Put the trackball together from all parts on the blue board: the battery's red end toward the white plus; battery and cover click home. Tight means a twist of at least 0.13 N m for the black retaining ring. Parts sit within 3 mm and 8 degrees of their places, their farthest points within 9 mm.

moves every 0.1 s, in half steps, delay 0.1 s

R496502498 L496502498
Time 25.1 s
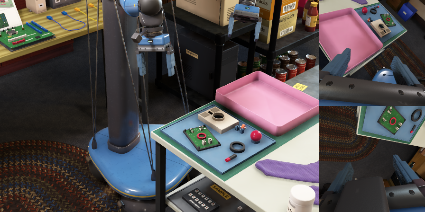C533 R497711626510596474590481462094e466677713 L580718712483562424401487511094e519678796

R496508498 L496506498
R496522500e494518502 L496518498e508518492
R496536500e494536502 L498534500e508536492
R498548498e494542502 L498546500e508544492
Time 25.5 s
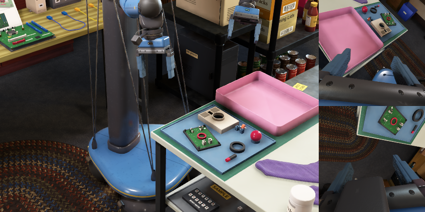C533 R497716626509596474590481461094e466681713 L580724712483562424401487511094e519682796

R498552498e494540504 L498550498e508542492
R496550498e494540504 L496550498e508542492
R496544498e494540502 L496542498e508542494
R496542500e494540500 L496540498e508542494
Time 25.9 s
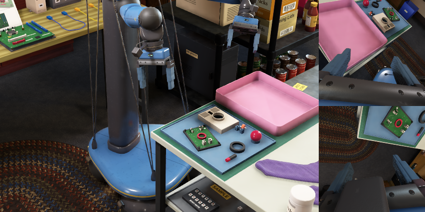C533 R497726625509596474590481461094e466690713 L580733712483562424401487511094e519691796

R496536500e494540500 L496536498e508542494
R496526498e496538498 L498526500e508538494
L498510500
hold
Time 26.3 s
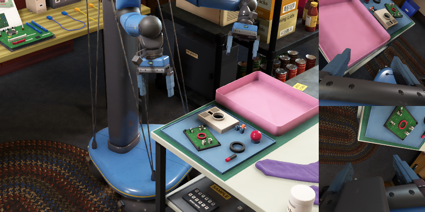C533 R497731625509596474590481462094e466698713 L580738712483562424401487511094e519698796

hold
hold
L496502498
B501500500
B507500500
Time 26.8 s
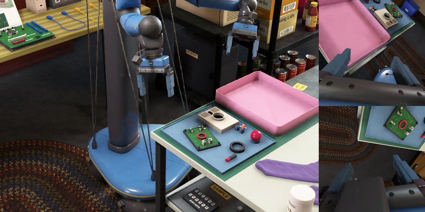C533 R497731625510596474590480462094e466697713 L580738712483562424401487511094e519698796

B516500500
B524500500
B529500500
B531500500
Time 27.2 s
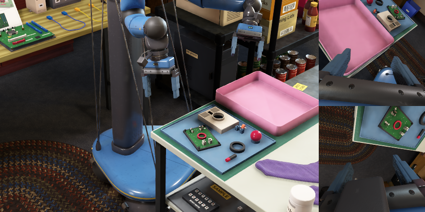C533 R504731621510596474590480462094e474697708 L588738707483562424401488511094e527698791

B528500500
B522500500
B513500500
hold
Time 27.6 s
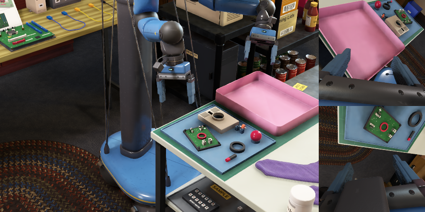C533 R514731615509596474590481461094e483697703 L598739701483562424401487511094e536698786

hold
hold
hold
hold
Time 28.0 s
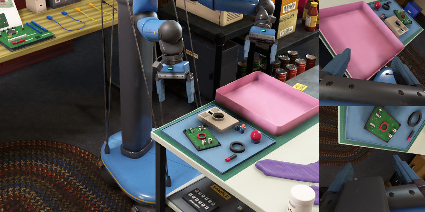C533 R513731616510596474590480462094e483697703 L596738702483562424401488511094e535698786

hold
hold
hold
hold
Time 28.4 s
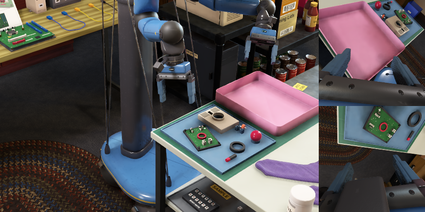C533 R514731615509596474590481461094e483697703 L597739702483562424401487511094e536698786

hold
R510510488498504502460
R529522475496510506460
R547532461492516512460
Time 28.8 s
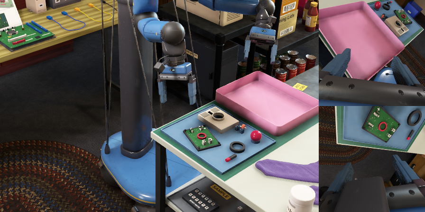C533 R516733613506596472589482458094e483697700 L597738702483562424401487511094e536698786

R560540452492520514500
R566542446492522514460
R568542446489524516460
R568544448491524516469
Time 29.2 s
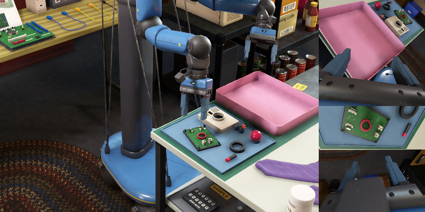C533 R531742602489593466583489445047e489698686 L597738702483562424401487511094e536698786

R568544448491524516500
R566544448493524516500
R564546450495522516500
R553546458496520514500
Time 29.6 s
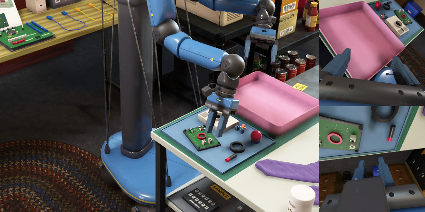C533 R546751591471589465572496431030e507693668 L597738702483562424401487511094e536698786

R545544463496518510500
R535544471498514508500
R525546481500510506500 L496500500
R512544490500506504500
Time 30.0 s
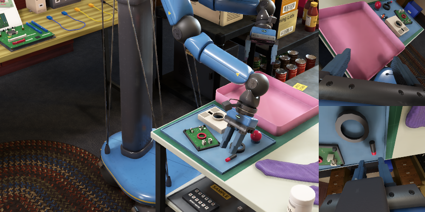C533 R555761584460586467564500423030e522683655 L597738702483562424401487511094e536698786

R502534496
R496522500
hold
hold
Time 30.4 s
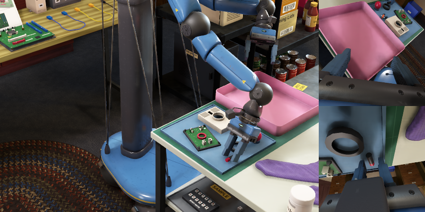C533 R556766584459585467563500423030e526680651 L597738702483562424401487511094e536698786

hold
R498502500
R498502500500500500470
R498504500
hold
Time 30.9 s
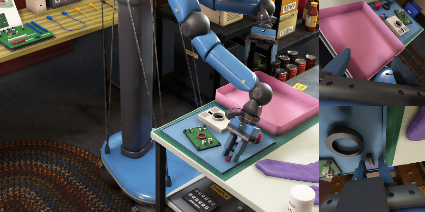C533 R556766584459585467563500423029e526680651 L597738702483562424401487511094e536698786

hold
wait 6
R496502500
hold
R496502500
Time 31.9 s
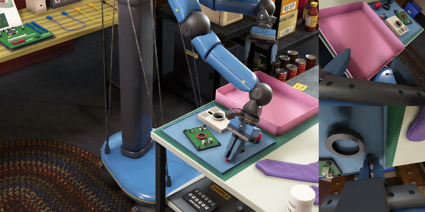C533 R555766584459585467563500423011e526680651 L597738702483562424401487511094e536698786

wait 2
R496484502500502498500
R494468504500508498500
R490468508500520500500
R490476512502532502500
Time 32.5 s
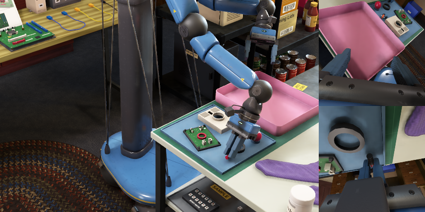C533 R555761584459586469560499420011e524682653 L597738702483562424401487511094e536698786

R490484514502536500500
R490488514500538500500
R489492516500538500500
R490492514500536500500
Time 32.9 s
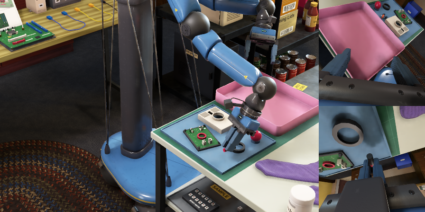C533 R553758588451585482535500406011e527678649 L597738702483562424401487511094e536698786

R487494516502536500500
R489496516502536500500
R489496516500538500500
R488496514500538500500
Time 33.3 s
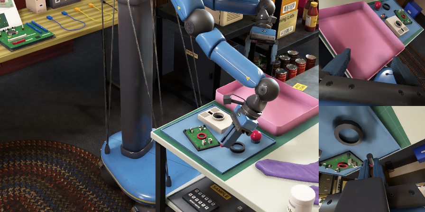C533 R551756591448585496508500400011e529674645 L597738702483562424401487511094e536698786

R490498514500536500500
R489498516500536500500
R489498516500536498500
R487500516502538498500
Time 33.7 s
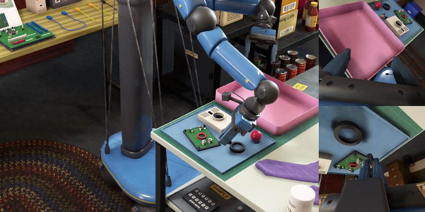C533 R550755594449585511479500402011e529671641 L597738702483562424401487511094e536698786

R487500516502538500500
R490500514500536500500
R490500514500536500500
R490500514500536500500
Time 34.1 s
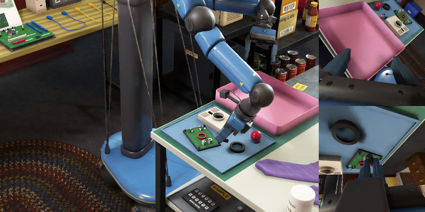C533 R548755598454585525453500412011e527670638 L597738702483562424401487511094e536698786

R490500514500538500500
R489502516502538500500
R487502516502536500500
R490502514500536498500
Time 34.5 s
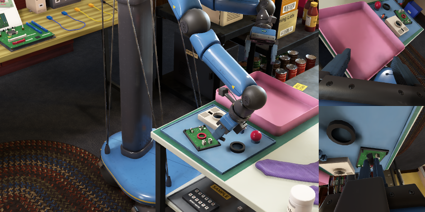C533 R546755601463585537429500429011e523673638 L597738702483562424401487511094e536698786

R490502514500536500500
R490502514500536500500
R488502514500538500500
R490502514500538500500
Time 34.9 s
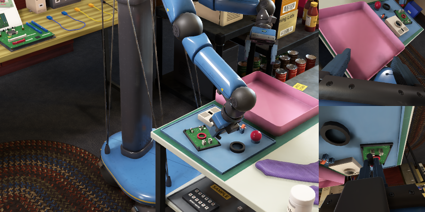C533 R544754605477585547411500455011e516678641 L597738702483562424401487511094e536698786

R490502514502536500500
R489504516502536500500
R490504514500536500500
R490504514500536500500
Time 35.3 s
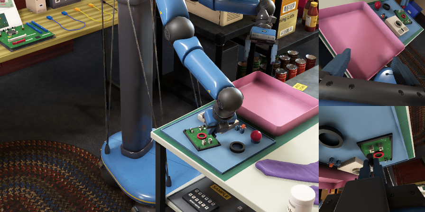C533 R542755608491585552402500482011e510683645 L597738702483562424401487511094e536698786

R488502514500538500500
R490502514500536498500
R490504514500536498500
R490504514502538500500
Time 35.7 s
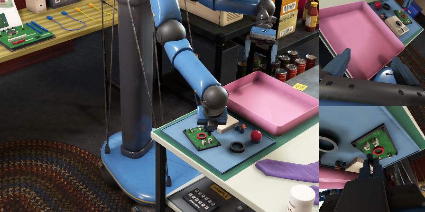C533 R540755612506585552401501510011e503688652 L597738702483562424401487511094e536698786

R490504514502538500500
R490504514500536500500
R489504516500536500500
R490504514500536500500
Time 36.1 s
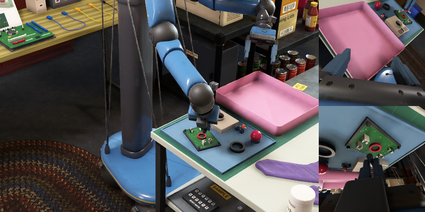C533 R538755615518585549406500535011e497692660 L597738702483562424401487511094e536698786

R490506514500536500500
R490506514500536500500
R490506514500536500500
R490504514500538498500
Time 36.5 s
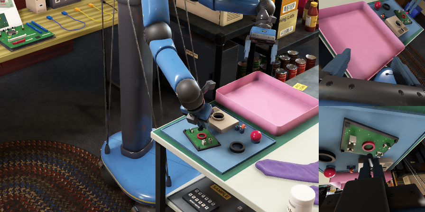C533 R537755618531585542420500560011e493696669 L597738702483562424401487511094e536698786

R489506516500538498500
R487508516500536500500
R490508514500534500500
R492508512500532500500
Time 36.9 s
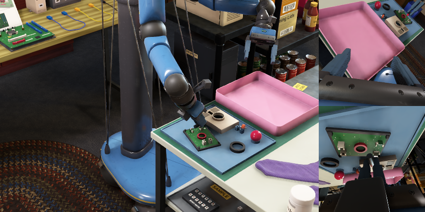C533 R535756622542585531440500580011e489698680 L597738702483562424401487511094e536698786

R494506506500520500500
hold
hold
hold
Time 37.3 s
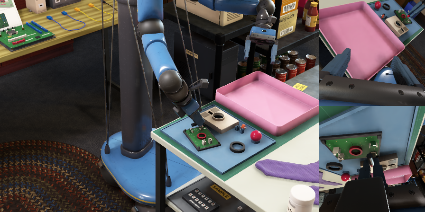C533 R534757623546585526450500587011e488698684 L597738702483562424401487511094e536698786

hold
hold
R498504498
hold
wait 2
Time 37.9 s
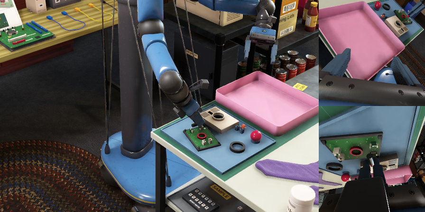C533 R534757623545585526450500587011e488698684 L597738702483562424401487511094e536698786

R494506504500510500500
R492510508500520500500
R494510508500518500500
R494510504500512500500
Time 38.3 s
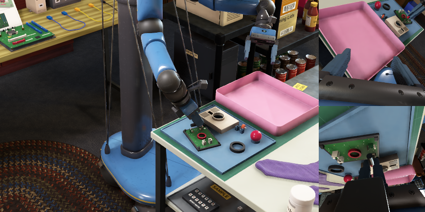C533 R533758624548585521459500591011e487698688 L597738702483562424401487511094e536698786

hold
R496506498
hold
hold
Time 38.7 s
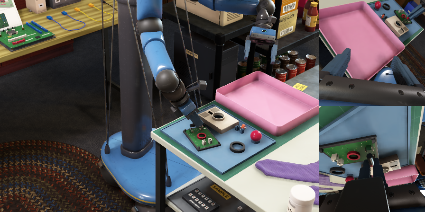C533 R533759624548585520461500592011e487698689 L597738702483562424401487511094e536698786

R500502500500504500500
R502504502502506500500
R502508502
R500510500
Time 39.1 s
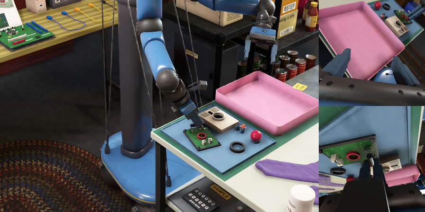C533 R534760625549585520464499593011e487698689 L597738702483562424401487511094e536698786

R498514498
R496516498
R496518498
R498520500
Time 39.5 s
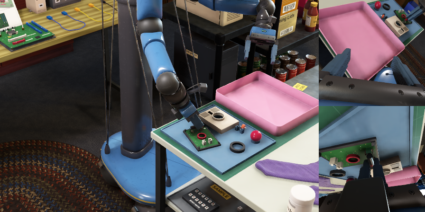C533 R534762625549585520464499593011e487698689 L597738702483562424401487511094e536698786

R498518500
R498522500
R498520500500500500500
hold
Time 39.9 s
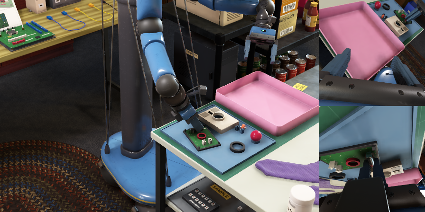C533 R534764625549585519464500593011e487698688 L597738702483562424401487511094e536698786

hold
R498506500
R498498500
hold
R498498500
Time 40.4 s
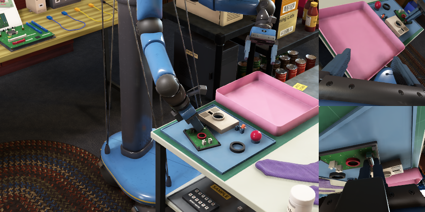C533 R534764625549585519464500593011e487698689 L597738702483562424401487511094e536698786

hold
hold
hold
R496504498500500500510
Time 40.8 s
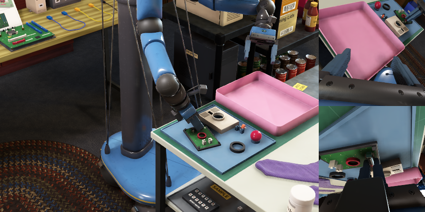C533 R534763625549585519464500593011e487698689 L597738702483562424401487511094e536698786

R496506498
hold
R498502498
hold
